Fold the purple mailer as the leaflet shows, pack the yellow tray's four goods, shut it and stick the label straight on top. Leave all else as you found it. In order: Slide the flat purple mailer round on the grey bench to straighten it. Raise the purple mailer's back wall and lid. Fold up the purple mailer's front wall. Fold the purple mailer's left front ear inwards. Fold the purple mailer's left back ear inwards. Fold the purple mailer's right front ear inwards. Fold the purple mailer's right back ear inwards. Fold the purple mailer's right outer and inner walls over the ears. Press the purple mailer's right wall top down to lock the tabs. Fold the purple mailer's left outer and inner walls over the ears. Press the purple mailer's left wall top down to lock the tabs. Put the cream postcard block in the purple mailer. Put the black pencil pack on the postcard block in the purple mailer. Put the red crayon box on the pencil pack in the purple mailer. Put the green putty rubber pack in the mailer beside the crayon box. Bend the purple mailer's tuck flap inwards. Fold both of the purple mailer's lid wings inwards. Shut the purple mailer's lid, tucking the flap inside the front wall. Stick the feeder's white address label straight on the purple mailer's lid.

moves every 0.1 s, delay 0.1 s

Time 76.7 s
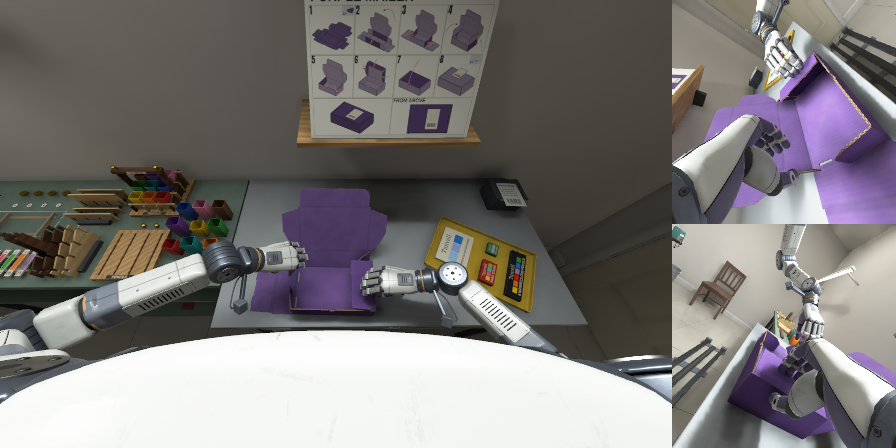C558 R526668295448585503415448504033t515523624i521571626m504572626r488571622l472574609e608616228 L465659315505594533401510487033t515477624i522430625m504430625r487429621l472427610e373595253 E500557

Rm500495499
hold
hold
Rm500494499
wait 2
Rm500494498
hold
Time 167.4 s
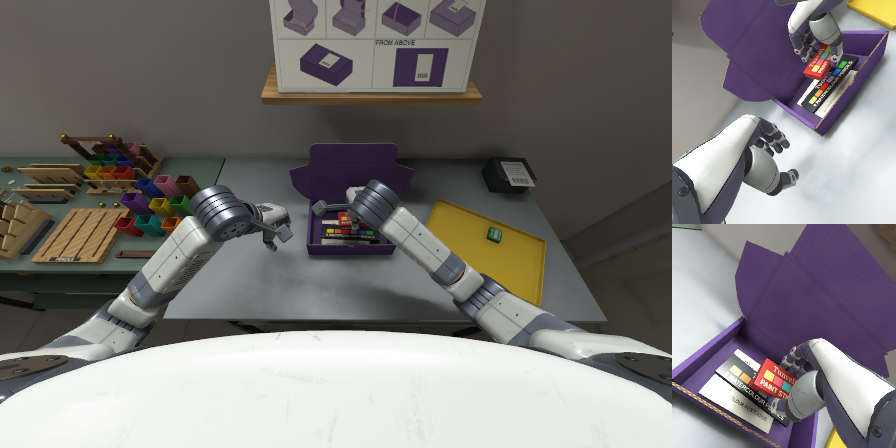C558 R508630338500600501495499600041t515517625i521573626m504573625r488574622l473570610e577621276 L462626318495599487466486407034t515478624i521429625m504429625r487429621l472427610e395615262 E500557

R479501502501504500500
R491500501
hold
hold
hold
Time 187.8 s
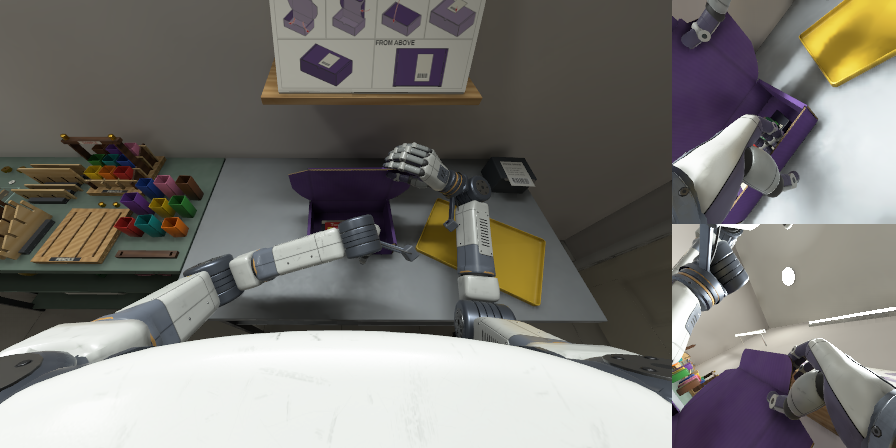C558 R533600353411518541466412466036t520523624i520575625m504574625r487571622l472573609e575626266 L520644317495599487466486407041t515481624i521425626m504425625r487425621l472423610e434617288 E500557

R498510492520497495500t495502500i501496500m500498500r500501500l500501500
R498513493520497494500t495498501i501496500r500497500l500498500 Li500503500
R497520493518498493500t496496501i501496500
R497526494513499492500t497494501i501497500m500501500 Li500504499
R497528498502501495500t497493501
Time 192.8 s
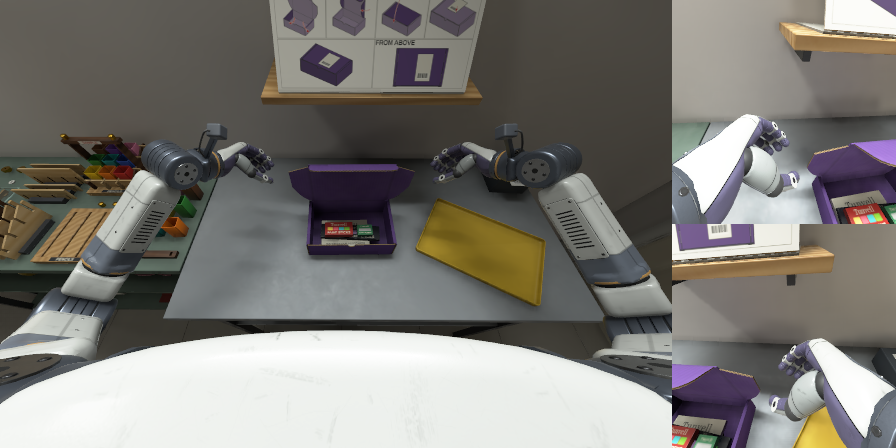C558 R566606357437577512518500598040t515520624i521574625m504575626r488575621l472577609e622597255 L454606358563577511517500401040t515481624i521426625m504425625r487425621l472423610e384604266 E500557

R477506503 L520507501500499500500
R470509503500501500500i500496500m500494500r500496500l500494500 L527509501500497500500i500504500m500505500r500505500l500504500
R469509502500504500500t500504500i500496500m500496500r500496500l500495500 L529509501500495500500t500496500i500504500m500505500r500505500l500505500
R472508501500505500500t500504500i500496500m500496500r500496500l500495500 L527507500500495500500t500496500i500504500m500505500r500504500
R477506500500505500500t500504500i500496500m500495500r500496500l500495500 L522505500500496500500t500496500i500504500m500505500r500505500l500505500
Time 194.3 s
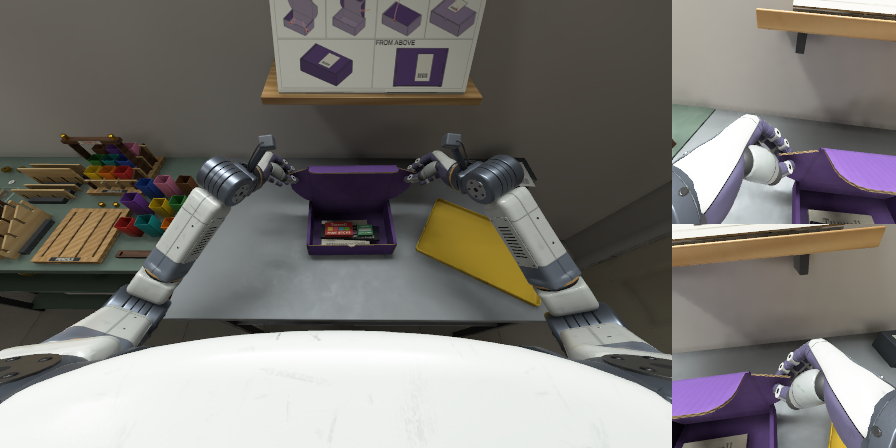C558 R549611358441577525538500592006t515537624i521556625m504562625r488556621l472554609e610609260 L470611358559577525539500408005t515463625i521444625m504442626r487447622l472447610e400615270 E500557

R498501494500509500500t500505500i500495500 L502501494500491500500i500505500
R496501488500514500500t500504498i499498499m500498499r499500500l500502500 L504501489500486500500t501488496i500504498m500504498
R494501486500517500500t502515494i499492497m501494498r500499500 L505500486500483500500t503477491i499508495m500507497e520512498
R493501486500518500500t504525487i499487493m501491496r500497499 L507500486500482500500t504468485i499512493m501510495e524512500
R490501487500518500500t505527486i499484492m501489495r501497499 L510500488500481500500t505472487m501512495e529512502
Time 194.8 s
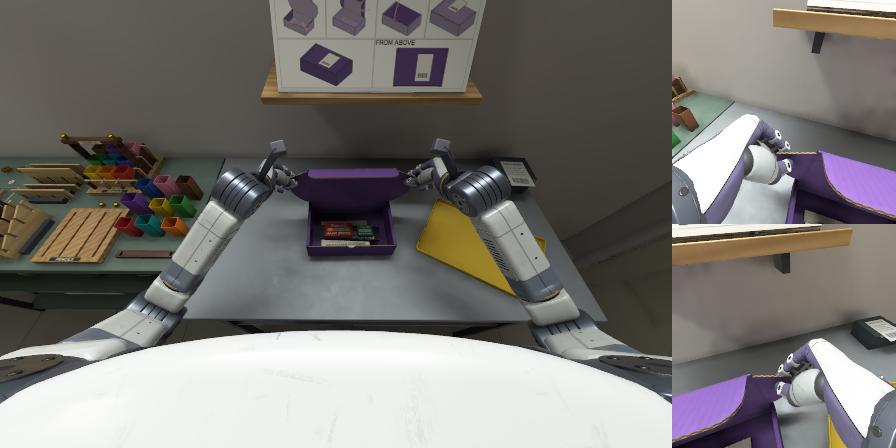C558 R547611354447577537557500582001t514543623i521554625m504562626r487556621l472555609e605614258 L471611354552577537558500418000t514459623i521448624m504441626r487449622l472447610e406620268 E500557

R488501487500519500500t505525487 L513501488500481500500t506475488i498514493m501513494
R484501488500519500500t506522490m500487495l500499500 L516501489500482500500t507477489i497515493m500515493
R479501490500518501500t509519491i496484492m500485494r500499500 L521501489499482500500t508479490
R474501493499516501500i495483492 L525502493499484499500t511479490i502518492
R472501496499512501500t509517491i494484493m500486494 L528502496500488499500t509478489i504517493m502512495
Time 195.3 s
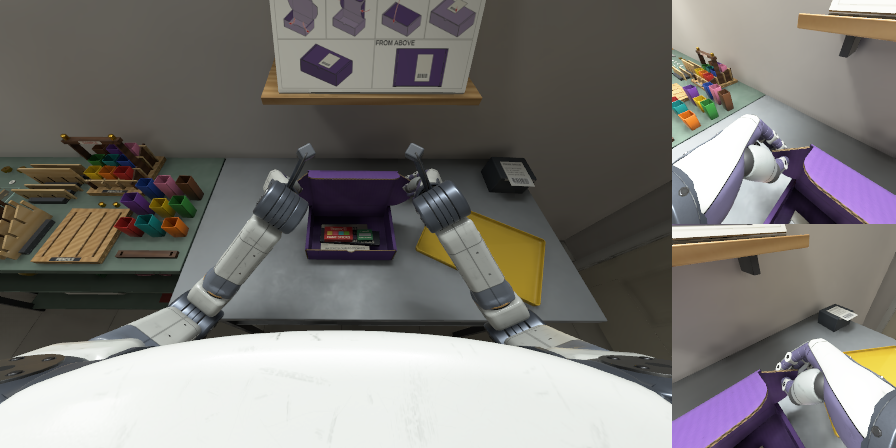C558 R543611349464576553582499557000t509552619i527555625m504566627r488553620l472554609e590623260 L475611349536577553582501443000t511453621i516442626m502439627r488453620l472447610e423625270 E500557

R477501498500506501500 L521502499500493500500
R486501500500501500500
Rt510514493m501485494r500499500
hold
L507500500
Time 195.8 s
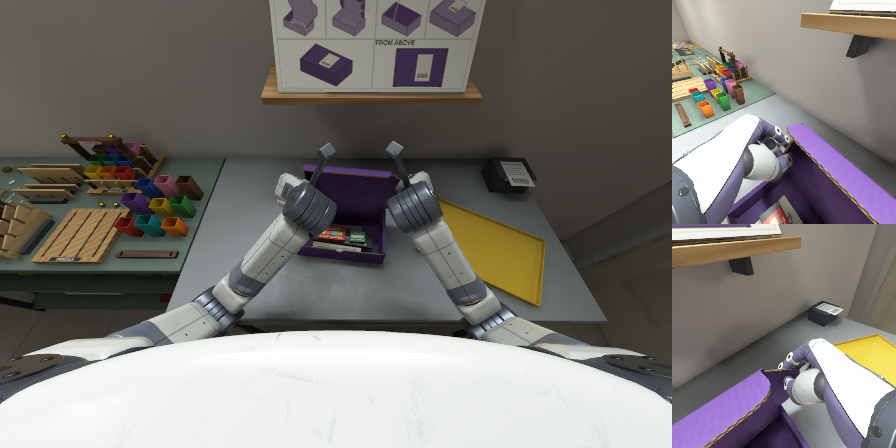C558 R538611348469577557587499548000t506555617i523557626m503567627r488551620l472554609e579626264 L480612348529577557588502453000t520454622i524434628m504444625r487449621l472447610e433626272 E500557

R495503501499496501500t506507498i498490497m500492498 L505500500499506498500t499489495i498514496m500504498
R498503502499492501500t500499500i500499500m499500500 L502500501499510498500t499500500i500501500m500500501e486499499
R501502502500489500500t500497500i500502500m500502500r500503500l500502500 L498500502500512499500t500502500i500498500m500498500r500498500l500498500
R505503502500488500500t501495500i500503499m500504499r500505500l500505500e523494493 L495501502500513500500t500504500i500497499m500496499r500495500l500495500
R508502503500489500500t503483503i500511499m500508498r499514501l499513500e524492493 L493501503500513500500t498513501i499494498m500490499r500489500l500484500
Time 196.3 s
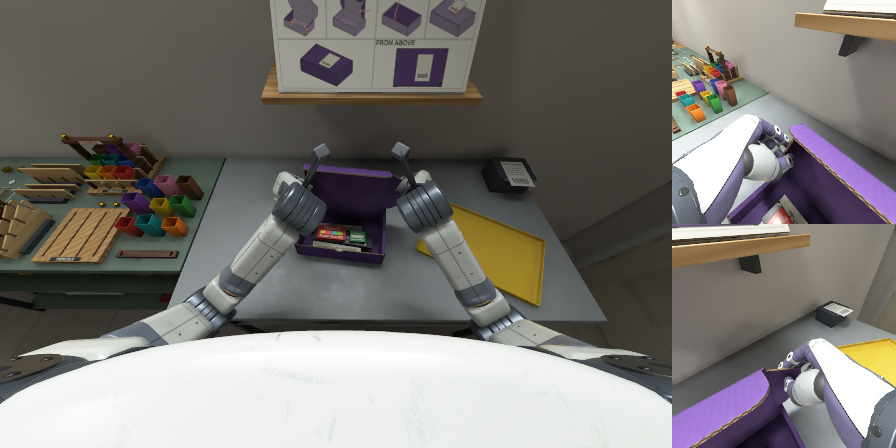C558 R539611349463576553582500557000t505553617i523560626m503570627r488552620l472555609e583625263 L479611348536577554583501444004t520455622i524431628m504442626r487448621l472446610e429626272 E500557

R510501502500490500500t506470506i500517499m501512498r499520501l498518501 L491500503499512500500t497523502i499488497m501480499r500479500l500478500
R510499502500490500500t506474506i499513500m501513498r500520501l500516500 L491500502499510499500t496520502i498494498m501481499
R508500502500490500500t506483504i499506500r501514500l501510500 L492500501500509500500t497513501i498499499m501487499
R511499497500490500500t504492501i499500500m500498500r501513500 L490498496500509500500t498506500i499503500m500499500r500495500
R516496488500490500500m500492501 L484495487500511500500i499503500m500505501r500498500
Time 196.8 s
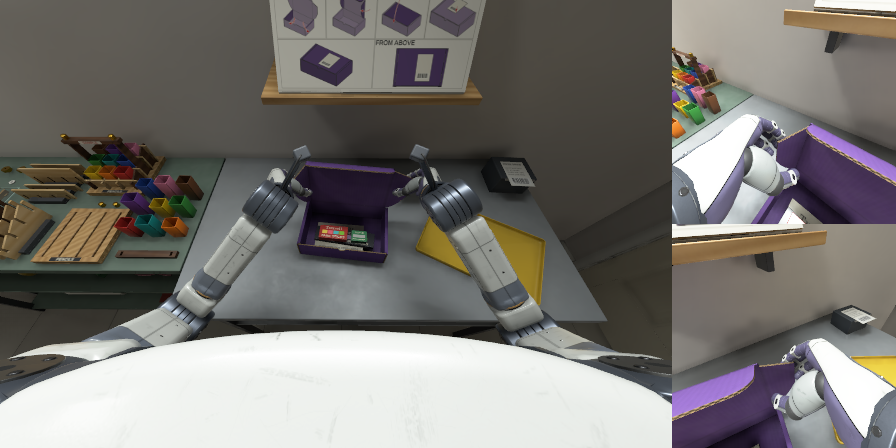C558 R543612349454576545570500571043t513522624i522575626m504585625r488575621l472576609e594621259 L475612349545577545571500429043t516478624i521423625m504419624r487427621l472424610e418624269 E500557

R520493482501488500500t501498500m500491501r500502501 L480494482501513500500
R521493481501485500500m500494500r499495501 L479494482501515500500
R518496490502482499500r499493501 L482496490502517500500i500501500e456483481
R513500502503482500500 L486500502503518500500m500501500e459480486
R510504512503482500500r500498500 L489504511503518500500e466479490
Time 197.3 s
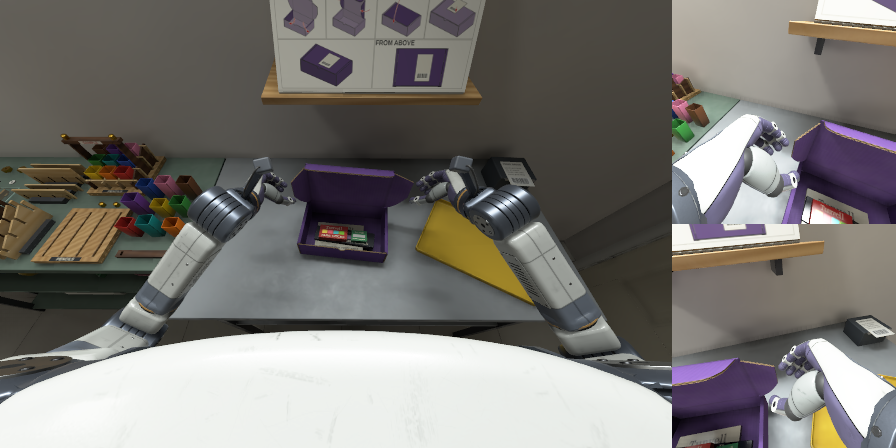C558 R552609342444576533549498587040t515520624i521575625m504575625r487576622l472576609e612612247 L467609342556576534550502413040t516480624i521425625m504425625r487425621l472423610e400619260 E500557

R509505515503482500500 L491506515503518500500
R508505515504482500500 L492505516504518500500
R508505515504482500500 L492505516504518500500
R508505516504481500500 L492505516504519500500
R507505516504481501500 L493506516504519499500
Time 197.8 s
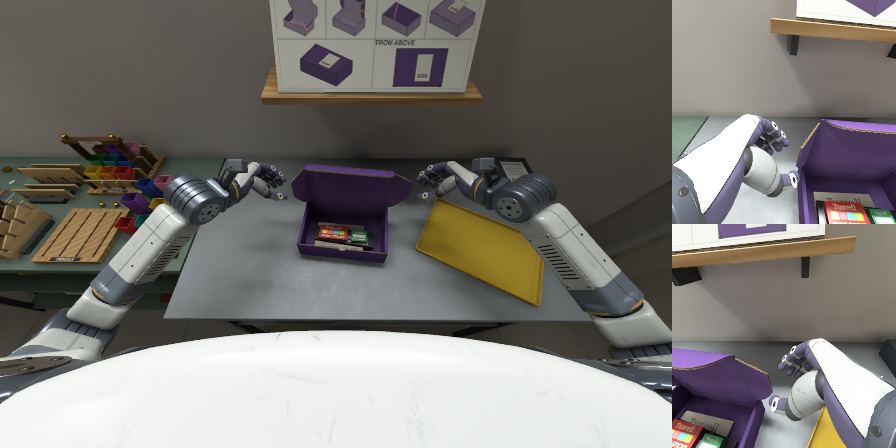C558 R555611348436575519521493597040t515520624i521575625m504574625r487575622l472576609e622600246 L463611348563575520522507403040t516480624i521426625m504426625r487425621l472423610e385609257 E500557

R505505515503482501500 L495505515503518499500
R503505514502482501500 L497505514501518499500
R500505513500482502500 L500504513500518498500
R496505511498481503500 L503504512499518497500
R492504509497481503500 L507504510497518496500
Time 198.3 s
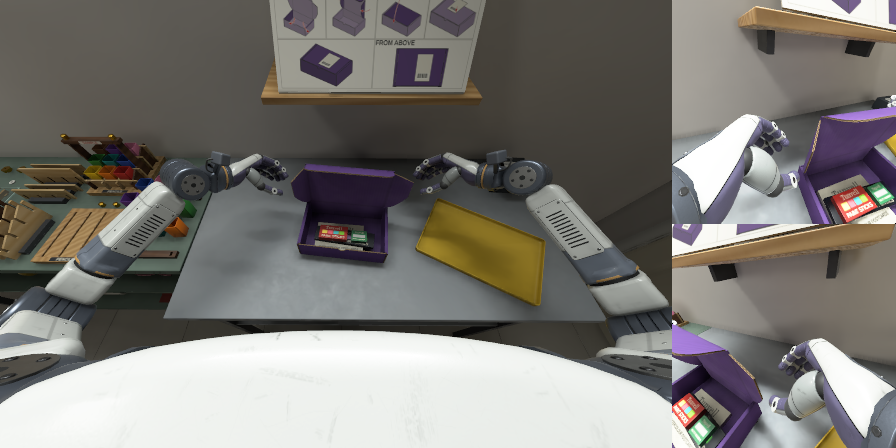C558 R557614356431572498486489598040t515520624i521575625m504574625r487575622l472576609e623596255 L461614355569573498486511402040t516480624i521426625m504426625r487425621l472423610e379599264 E500557

R490503508497482503500 L509503508496519496500
R489503508496482503500 L511503507496518496500
R489503508495482504500 L512503507496518497500
R488503508495483504500 L512503508495518497500
R489503507496484503500 L511503508495517497500
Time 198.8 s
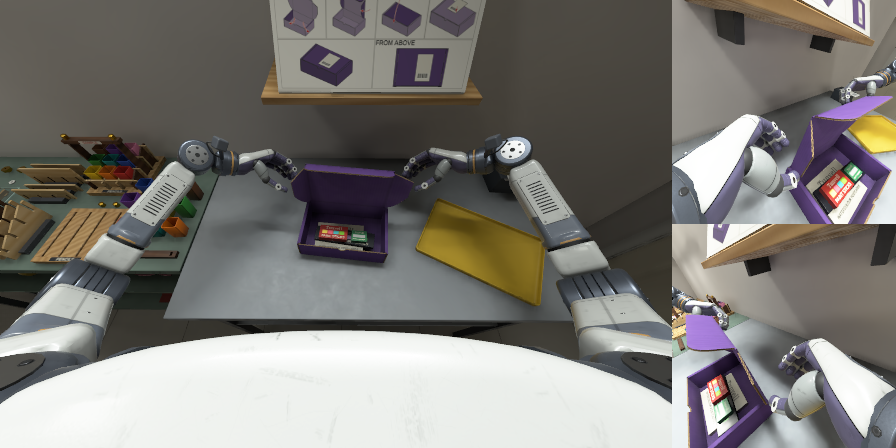C558 R552615359432566470455494589040t515520624i521575625m504574625r487575622l472576609e614599272 L466616359568567470455506411040t516480624i521426625m504426625r487425621l472423610e387600277 E500557

R492502505497487502500 L508502505497512497500
R496501502 L504501502499506499500
hold
L500499499500500500500
hold
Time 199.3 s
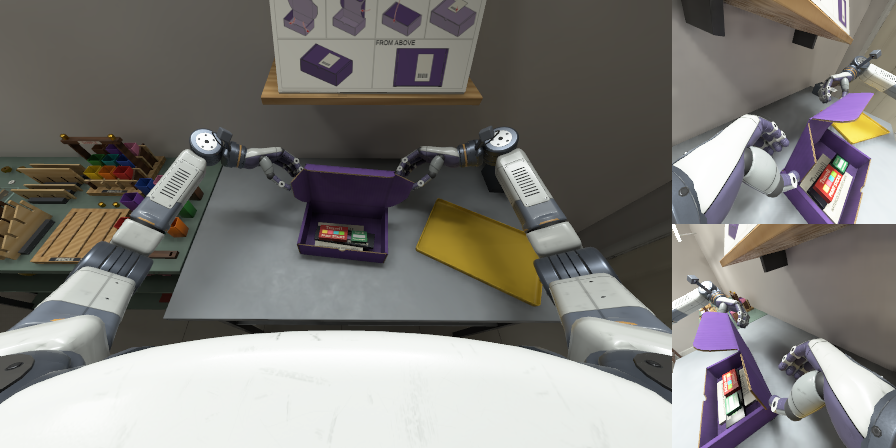C558 R549616360435563458442496582040t515520624i521575625m504574625r487575622l472576609e607599282 L469616360565564458442504418040t516480624i521426625m504426625r487425621l472423610e395600285 E500557

R501500500500501500500
R508499497500507499500
R515497493500514497500 L501500499500501500500
R519495490499518496500 L503499499500502500500
R517495490499518496500 L503499499500502500500
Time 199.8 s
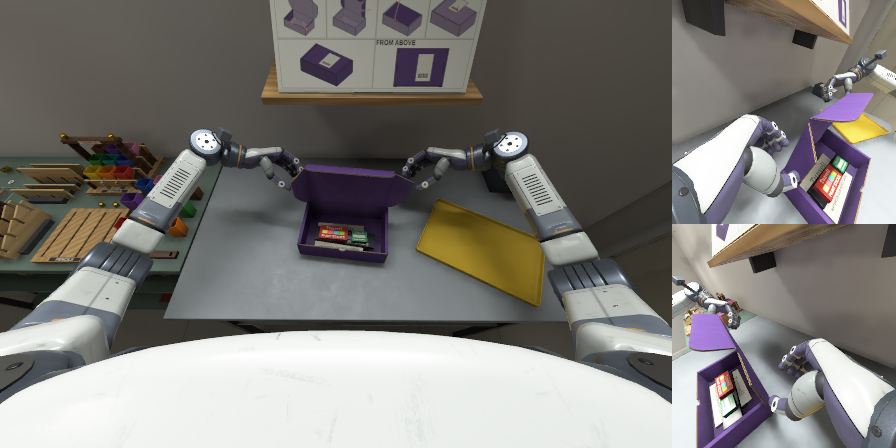C558 R553615358432565466453497588040t515520624i521575625m504574625r487575622l472576609e611599276 L469616360565563457442504419040t516480624i521426625m504426625r487425621l472423610e395600285 E500557

R514495490500519496500e526489467 L502500500500502500500
R510495489500519497500e525486467 L501501500500502500500
R506493487500518497500 L502500500500502500500
R503493485500518496500 L502500500500502500500
R501493485499518496500 L502500500499503500500
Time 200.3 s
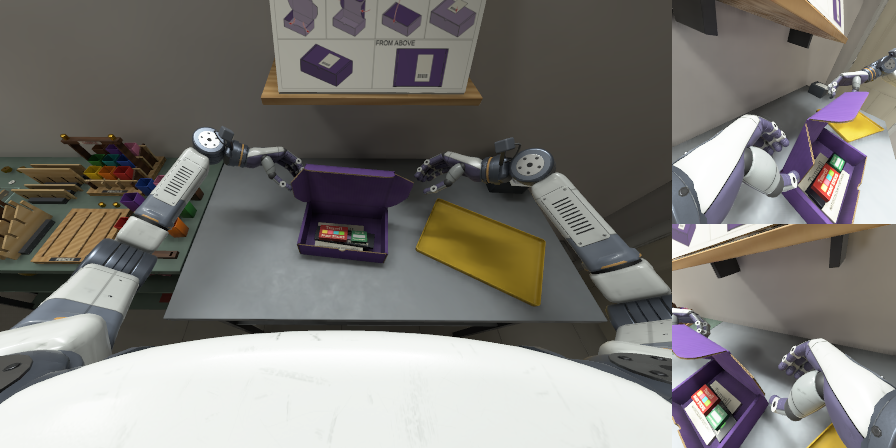C558 R559613354429570489485500599040t515520624i521575625m504574625r487575622l472576609e624593259 L470616360563563455439504421040t516480624i521426625m504426625r487425621l472423610e396600287 E500557

R500493485499518497500 L502501500
R499492485500518497500 L502500500500502500500
R498492485500518496500 L502500500500502500500
R495493486499518496500 L502500500500502500500
R492496490499518497500 L502500500500502501500
